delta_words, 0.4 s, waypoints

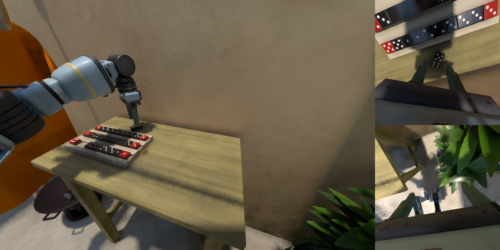R 290 124 66, 0 100 0, 92 0 -38, 110. L -232 245 485, 0 100 0, -65 0 76, 44. Base. Camera 298, 0 50 87, 100 0 0

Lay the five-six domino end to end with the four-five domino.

R right 0 L down 7 cw 8 B501500500
